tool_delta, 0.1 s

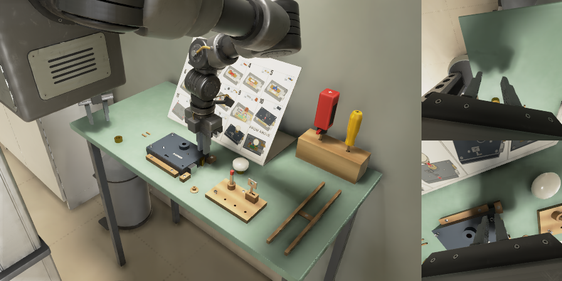R -24 613 839, 0 100 0, 68 0 -73, 14. L -379 614 1010, 0 100 0, 89 0 47, 41. Base. Camera 659, 0 57 82, 100 0 0

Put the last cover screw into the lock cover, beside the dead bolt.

R499502493500500500500 L500500500 B500500500
